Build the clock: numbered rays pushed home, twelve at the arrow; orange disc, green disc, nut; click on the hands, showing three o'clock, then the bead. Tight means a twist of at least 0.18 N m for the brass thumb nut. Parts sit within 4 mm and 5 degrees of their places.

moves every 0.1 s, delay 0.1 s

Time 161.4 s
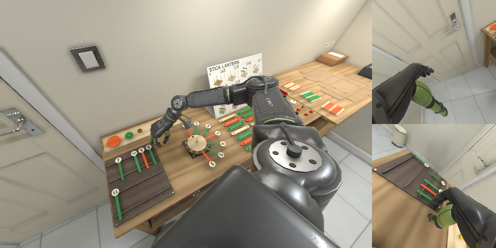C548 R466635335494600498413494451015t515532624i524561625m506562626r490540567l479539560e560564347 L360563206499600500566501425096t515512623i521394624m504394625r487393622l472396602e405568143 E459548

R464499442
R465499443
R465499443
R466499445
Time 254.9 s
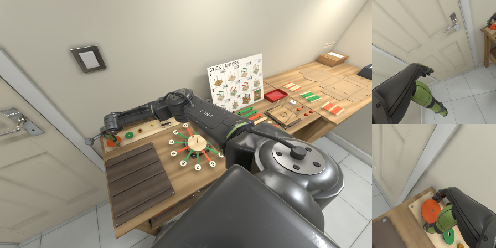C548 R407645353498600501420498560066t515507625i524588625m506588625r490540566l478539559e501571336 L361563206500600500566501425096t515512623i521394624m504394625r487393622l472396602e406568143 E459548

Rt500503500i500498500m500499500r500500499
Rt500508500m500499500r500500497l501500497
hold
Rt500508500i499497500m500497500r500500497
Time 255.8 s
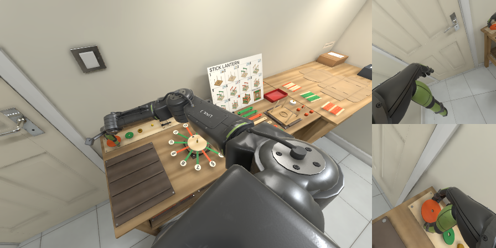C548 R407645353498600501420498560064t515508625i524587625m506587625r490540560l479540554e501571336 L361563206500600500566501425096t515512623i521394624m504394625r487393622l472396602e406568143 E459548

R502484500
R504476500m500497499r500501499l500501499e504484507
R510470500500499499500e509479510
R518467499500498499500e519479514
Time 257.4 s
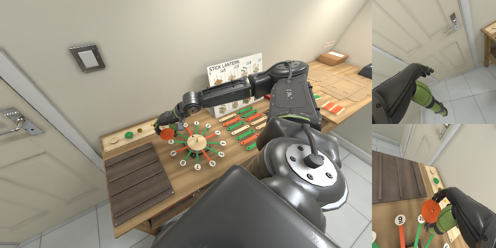C548 R486625351498600501402498518064t515508624i524587625m506587625r490542557l479541553e582551339 L360562206499600500566501425096t515512623i521394624m504394625r487393622l472396602e405567143 E459548

R564500498500490500500
R559500498500490500500
R544502499500492500500
R529504499500495499500
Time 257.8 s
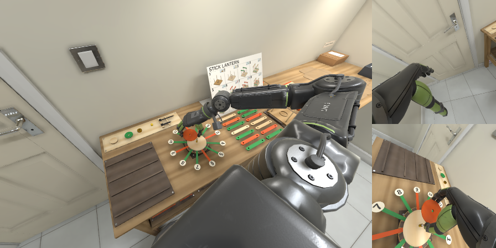C548 R512626351497600501400497503064t515508624i524587625m506587625r490542557l479541553e601553323 L360562206499600500566501425096t515512623i521394624m504394625r487393622l472396602e404567143 E459548

R516506500
R507507501499499499500
R502506501
R500504501
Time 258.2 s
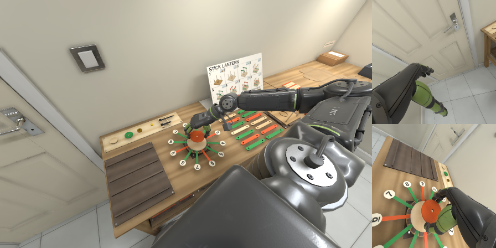C548 R515629351498600500400498501064t515508624i524587625m506587625r490542557l479541553e603553321 L360562206499600500566501425096t515512623i521394624m504394625r487393622l472396602e405567143 E459548

hold
hold
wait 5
R499500500
hold
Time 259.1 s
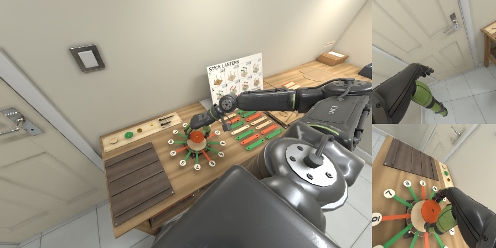C548 R515629351498600500400498502064t515508624i524587625m506587625r490542557l479541553e602553322 L360562206499600500566501425096t515512623i521394624m504394625r487393622l472396602e405567143 E459548

hold
hold
R501499500
hold
R501499500
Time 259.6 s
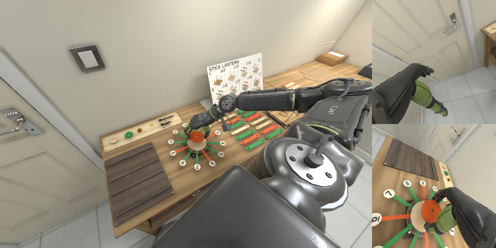C548 R515629351498600500400498502064t515508624i524587625m506587625r490542557l479541553e602553322 L360562206499600500566501425096t515512623i521394624m504394625r487393622l472396602e405567143 E459548

R501500500
R501501500
R501503500
R500505500
R500507500
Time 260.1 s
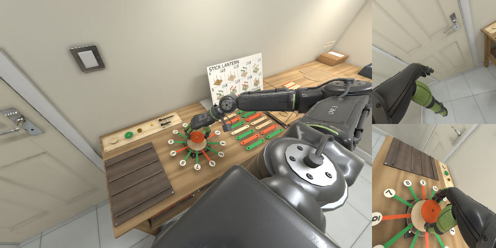C548 R515630351498600500400498502064t515508624i524587625m506587625r490542557l479541553e602553322 L360562206499600500566501425096t515512623i521394624m504394625r487393622l472396602e405567143 E459548

R500507500
R500507501
R501506501
R501504500
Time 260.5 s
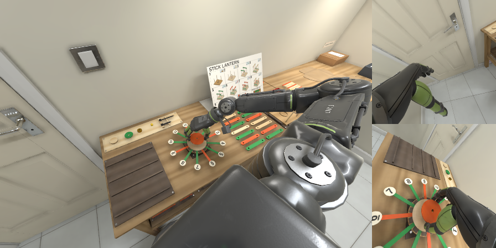C548 R515633351498600500400498502064t515508624i524587625m506587625r490542557l479541553e601553323 L360562206499600500566501425096t515512623i521394624m504394625r487393622l472396602e405567143 E459548

R500502500
R500501500t502507500i500497500
hold
hold
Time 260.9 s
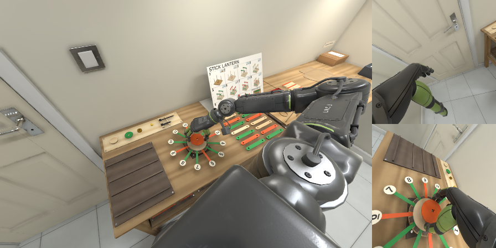C548 R515634351498600500400498502064t516508624i524587625m506587625r490542557l479541553e601553323 L360562206499600500566501425096t515512623i521394624m504394625r487393622l472396602e405567143 E459548

hold
hold
Rt499507500
hold
hold
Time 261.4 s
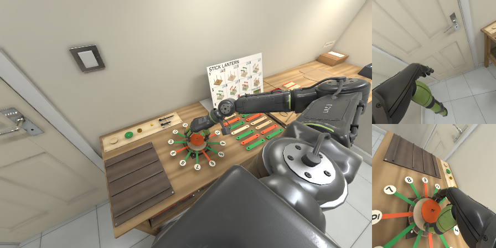C548 R515634351498600500400498502064t515508624i524587625m506587625r490542557l479541553e601553323 L360562206499600500566501425096t515512623i521394624m504394625r487393622l472396602e405567143 E459548

hold
hold
R500500501
R500501501
R501503500
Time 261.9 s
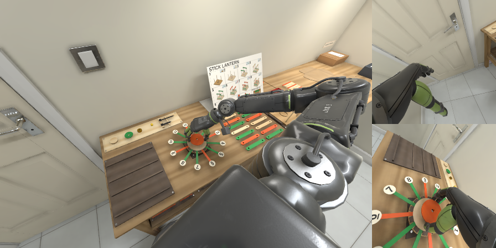C548 R515635351498600500400498502064t515508624i524587625m506587625r490542557l479541553e600553324 L360562206499600500566501425096t515512623i521394624m504394625r487393622l472396602e405567143 E459548

R501504500
R500503500
hold
R500500500
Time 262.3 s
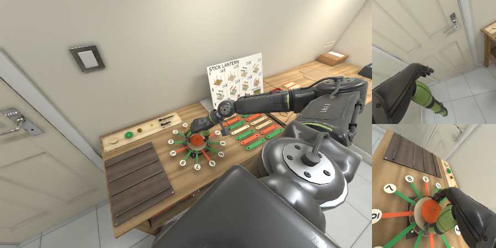C548 R515636351498600500400498502064t515508624i524587625m506587625r490542557l479541553e600553324 L360562206499600500566501425096t515512623i521394624m504394625r487393622l472396602e405567143 E459548

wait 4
R500501500
R500502500
R501503500
R501503500t500505500i500497500
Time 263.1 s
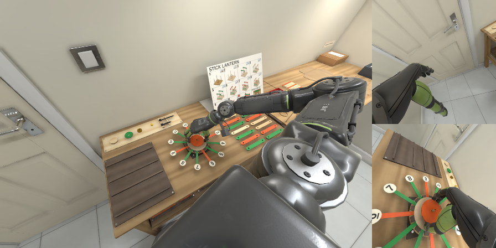C548 R515637351498600500400498502064t515508624i524587625m506587625r490542557l479541553e600553325 L360562206499600500566501425096t515512623i521394624m504394625r487393622l472396602e405567143 E459548

Rt500502500i500499500m500499500
Rt500499500i500501500m500501500
Rt500497500i500504500m500504500
Rt500495500i500505500m500505500
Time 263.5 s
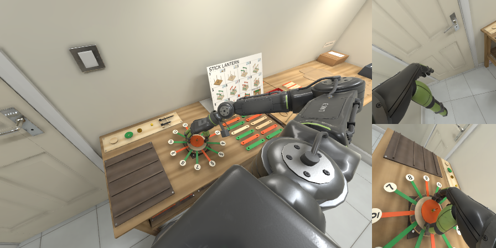C548 R515638351498600500400498502067t515507624i524589625m506589625r490542557l479541553e599553325 L360562206499600500566501425096t515512623i521394624m504394625r487393622l472396602e405567143 E459548

Rt500491500i500507500m500508500r500499504l500498502
Rt500493500i500504500m500504500l501498503
Rt500496500l501498503
Rr500500502l500500504
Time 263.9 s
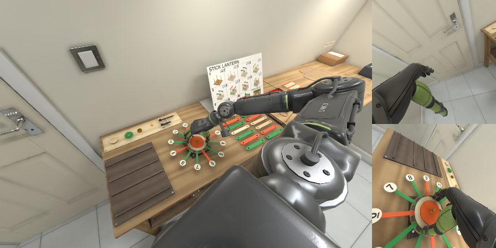C548 R515638351498600500400498502082t515499624i524594625m506595625r490541561l479539556e599553325 L360562206499600500566501425096t515512623i521394624m504394625r487393622l472396602e405567143 E459548

Rt500501500r500500502
Rt500501500r500500502l500500503
R500497500r500500502
R500493500r500500502
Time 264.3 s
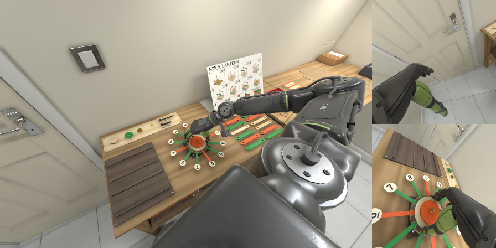C548 R515637351498600500400498502081t515499624i524594625m506595625r490541563l478539559e600553325 L360562206499600500566501425096t515512623i521394624m504394625r487393622l472396602e405567143 E459548

R500486500r500500502
R499479501
R493477502500502500500r500499501
R485480503500504500500r500499501
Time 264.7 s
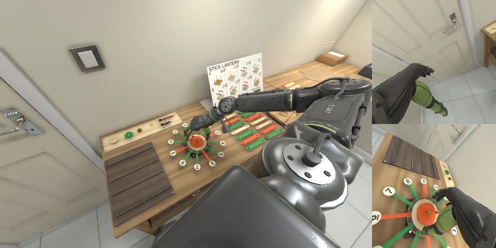C548 R514630351498600501400498503081t515499624i524594625m506595625r490541565l479539559e601553323 L360562206499600500566501425096t515512623i521394624m504394625r487393622l472396602e405567143 E459548

R471488504500506500500
R458495506500508500500t500507500i499493500m500494500
R446498509500511500500t500513500i499487500m500488500e459495538
R439499510500514500500i500488500m500488500e449493541
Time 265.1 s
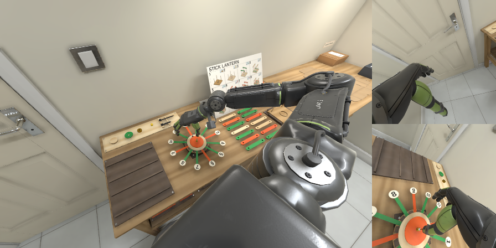C548 R497627354498600501401498515069t515505624i523588625m506589625r490540566l479539559e590552334 L360563206499600500566501425096t515512623i521394624m504394625r487393622l472396602e405568143 E459548

R435499510500514500500t500504500i500498500m500498500r500500499
R434500510500514500500t500502500i500498500m500497500r500501500
R435499509500515501500t500503500i500498500r500500499
R435499509500515501500t500502500i500498500r500500501
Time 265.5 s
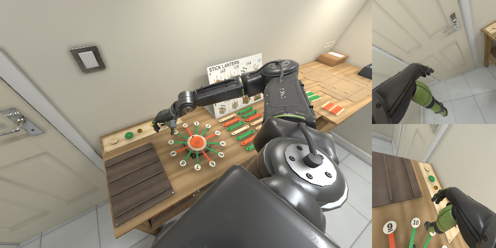C548 R464627358498600501408498539055t515512624i524582625m506582625r490540565l479539559e564552347 L360563206499600500566500425096t515512623i521394624m504394625r487393622l472396602e405568143 E459548

R436499510501515500500t500504500i500498500m500498500r500500499
R436500511501515500500t500499500i501500500m500499500r500500501e432507506
R438506510501514501500t500499500i501500500e433510500
R443512509501513501500i500501500e437513494
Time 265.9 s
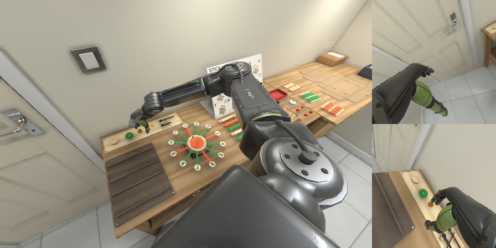C548 R436629362498600501418498557054t515513624i524581625m506581625r490540566l479539559e535556350 L360564206500600500566500425096t515512623i521394624m504394625r487393622l472396602e406568142 E459548

R457520507500511500500i499500500e449518490
R468519506500508501500e461516489
R484516504501505501500e476513492
R494509502e488507496
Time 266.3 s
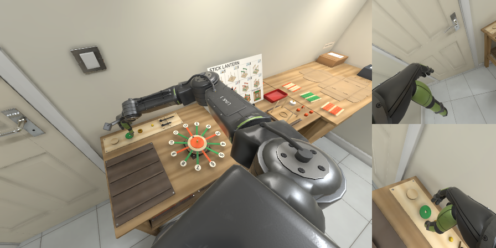C548 R424636363498600501424498565054t515512624i523581625m506581625r490540566l479539559e518563346 L361564206500600500566501425096t515512623i521394624m504394625r487393622l472396602e406568143 E459548

R499503501
R501501501500500500500
R502499501
hold
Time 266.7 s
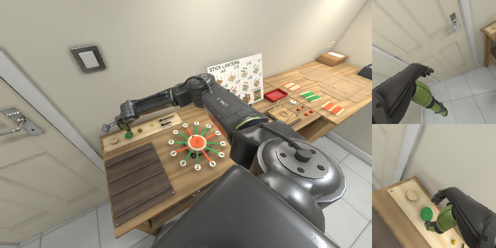C548 R423637364498600502424497565054t515512624i523581625m506581625r490540566l479539559e516563346 L361563206499600500566501425096t515512623i521394624m504394625r487393622l472396602e406568143 E459548

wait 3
R502499500
R503498500
hold
hold
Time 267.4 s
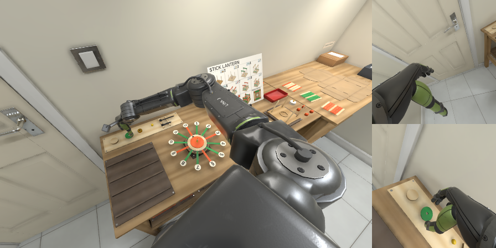C548 R424637364498600502424497565054t515512624i523581625m506581625r490540566l479539559e517563346 L361563206499600500566501425096t515512623i521394624m504394625r487393622l472396602e406568143 E459548

hold
R502500500
R502503500
R502508500
R502511500
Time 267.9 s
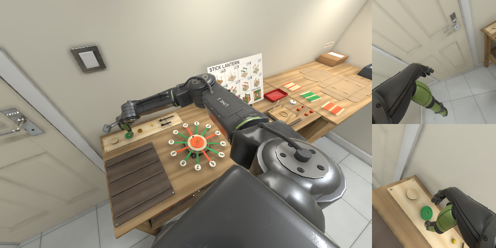C548 R424638364498600502424497565054t515512624i523581625m506581625r490540566l479539559e517564346 L361563206500600500566501425096t515512623i521394624m504394625r487393622l472396602e406568143 E459548

R502513500
R501512500
R501509500500501500500
R501504500
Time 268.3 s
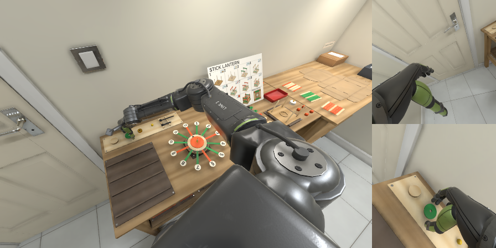C548 R424644364498600502425497566054t515512624i523581625m506581625r490540566l479539559e516567345 L361563206500600500566501425096t515512623i521394624m504394625r487393622l472396602e406568143 E459548

hold
hold
Rt500505500i500494500m500495500
Ri500490500
Rt500505500i500495500m500495500
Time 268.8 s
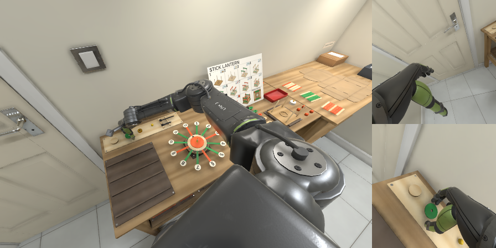C548 R424644364498600502425497566050t515514624i523578625m506579625r490540566l479539559e516568345 L361563206499600500566501425096t515512623i521394624m504394625r487393622l472396602e406568143 E459548

Rt500504500i500495500m500495500
Rt500504500m500495500
Rt500504500
Rt500502500i500499500m500500499r500500499
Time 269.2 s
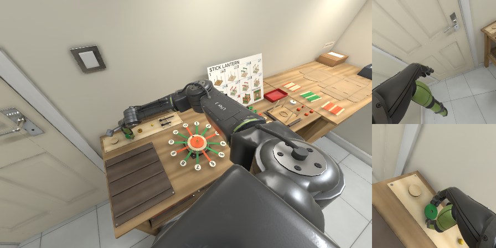C548 R424644364498600502425497566040t515518624i524573626m506573625r490540566l479539559e516568345 L361563206500600500566501425096t515512623i521394624m504394625r487393622l472396602e406568143 E459548

Rt501507499i500497499m500499499r500500497l500501498
Rl501500497
Rt501508499i500495499m500496500r500500497l501501497
Rt500506499r500500497l501501498
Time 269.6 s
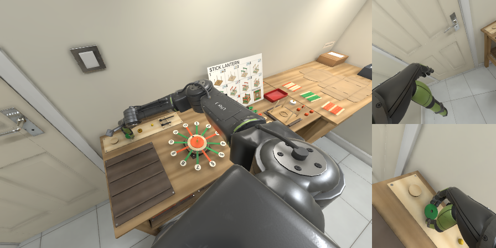C548 R424644364498600502425497566039t515519624i524573625m506573625r490540564l479539557e516568345 L361563206500600500566501425096t515512623i521394624m504394625r487393622l472396602e406568143 E459548

Rr500500497l500500498
Rt500507499r500500497l500500498
hold
R502497500t501507499r500501498l500501498
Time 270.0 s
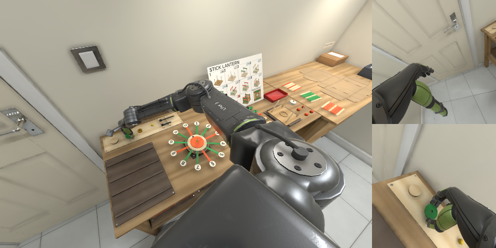C548 R424644364498600502425497566038t515519624i524572625m506572625r490540560l479540554e516568345 L361563206500600500566501425096t515512623i521394624m504394625r487393622l472396602e406568143 E459548

R502493500
R502485500
R503477500500499500500r499501498l500501499
R508469499500498500500e511480507
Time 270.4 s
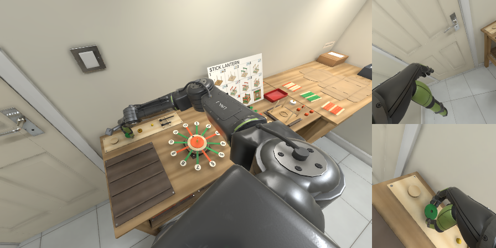C548 R425640364498600502425497566038t515519624i524572625m506572625r490541559l479541553e518564346 L361563206500600500566501425096t515512623i521394624m504394625r487393622l472396602e406568143 E459548

R517467497500497500500e520478509
R531472495500494500500e534480510
R545479493499490500500
R558489491499487500500
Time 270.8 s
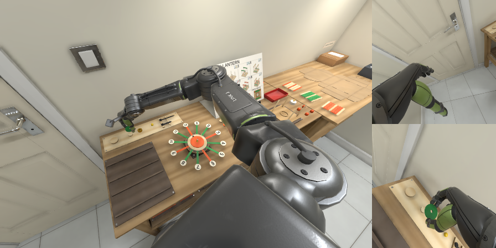C548 R434627363498600502420497560038t515519624i524572625m506572625r490542557l478542552e533555350 L361562206500600500566501425096t515512623i521394624m504394625r487393622l472396602e406567143 E459548

R565496490499486500500
R568499489500485500500
R569500488500485500500e566490488
R568500488499485500500
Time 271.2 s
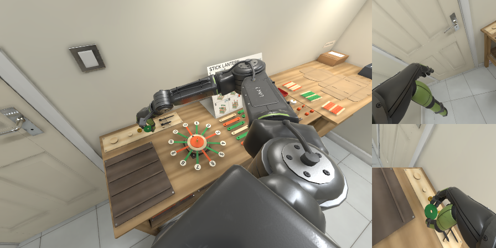C548 R466625358497600502408497539038t515519624i524572625m506572625r490542557l478542552e562552348 L360562206499600500566501425096t515512623i521394624m504394625r487393622l472396602e405567143 E459548

R567500489499485500500
R568501489500485500500
R567500489500485500500
R563500490500486500500
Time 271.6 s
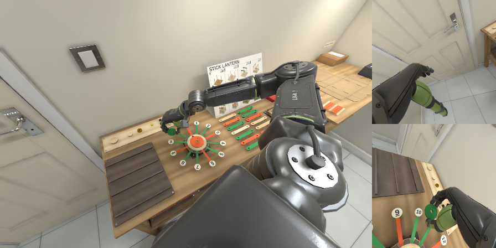C548 R491625354497600502402497520038t515519624i524572625m506572625r490542557l478542552e589551334 L360562206500600500566501425096t515512623i521394624m504394625r487393622l472396602e405567143 E459548

R556501491500487499500
R543502493500490499500
R529503496499493500500
R515506499
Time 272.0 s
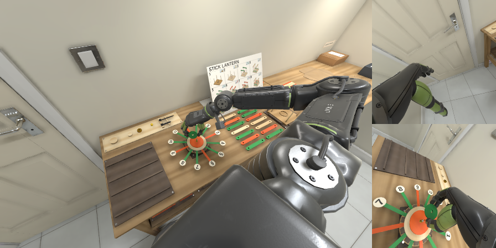C548 R513626351496600501400496502038t515519624i524572625m506572625r490542557l478542552e603553321 L360562206499600500566501425096t515512623i521394624m504394625r487393622l472396602e404567143 E459548

R506508500
R502506501500499499500
R501503501
hold
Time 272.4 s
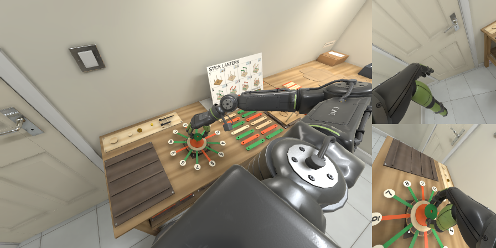C548 R515629351497600501400497501038t515519624i524572625m506572625r490542557l478542552e603553321 L360562206499600500566501425096t515512623i521394624m504394625r487393622l472396602e405567143 E459548

hold
R500500500
hold
Rt502507499i498496499m500497498r500501500
hold
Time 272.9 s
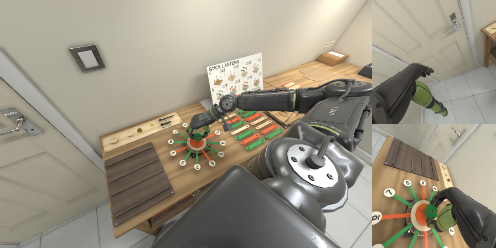C548 R515629351497600501400497501038t515519624i524572625m506571625r490542557l478542552e603553321 L360562206499600500566501425096t515512623i521394624m504394625r487393622l472396602e405567143 E459548

hold
hold
Rt500505499i500497500m500499500
Rr500500501l501499501
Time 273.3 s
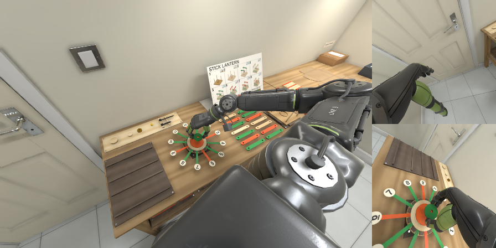C548 R515629351497600501400497501038t516519624i523572625m506571624r490542557l478542552e603553321 L360562206499600500566501425096t515512623i521394624m504394625r487393622l472396602e405567143 E459548

R499500500
Rt499505500r500499502l500499502
hold
hold
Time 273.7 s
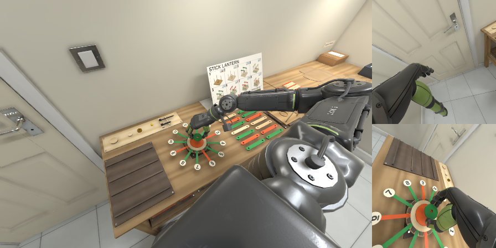C548 R515629351497600501400497501039t515519625i523573625m506572625r490541560l478540554e602553321 L360562206499600500566501425096t515512623i521394624m504394625r487393622l472396602e405567143 E459548

R499499500499500500500
R499499501498500500500
R499499502497500500500
R499500502497500500500
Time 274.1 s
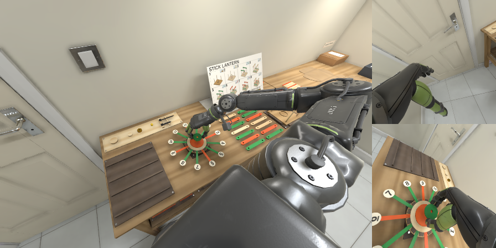C548 R514629351497600498400497501039t515519625i523573625m506572625r490541560l478540554e602553322 L360562206499600500566501425096t515512623i521394624m504394625r487393622l472396602e405567143 E459548

hold
R500502500
R500504500
R501505500
